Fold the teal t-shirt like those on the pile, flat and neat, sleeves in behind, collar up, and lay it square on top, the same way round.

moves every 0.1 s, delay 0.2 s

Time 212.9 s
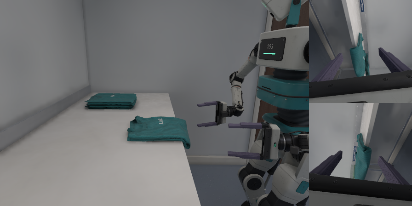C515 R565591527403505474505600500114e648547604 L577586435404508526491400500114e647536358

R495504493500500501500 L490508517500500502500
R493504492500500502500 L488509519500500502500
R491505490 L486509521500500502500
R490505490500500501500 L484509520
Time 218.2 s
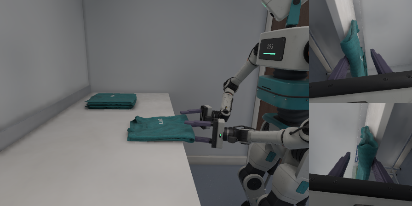C515 R537590506403500475500600500064e632558585 L537589469404500527500400500063e626558387

R499500500500500500497
hold
R501500500500500500497
hold
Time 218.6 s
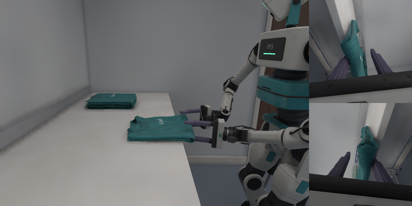C515 R536589506403500475500600500061e632558585 L537589469404500527500400500063e626558387

hold
hold
R500503500500500500491 L500502500500500500489
R500505500500500500481 L500505500500500500479
R500506499 L500506500
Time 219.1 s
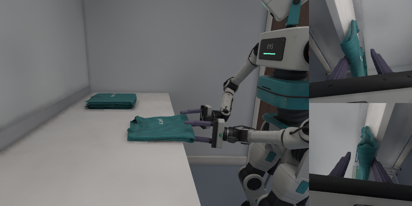C515 R537589506403500474500600500061e632558585 L537589469404500527500400500063e626558387

R500506499500500500490 L500505501500500500469
R500506500 L500505501
R500505501500500500491 L500506500500500500490
R500505500 L500505500
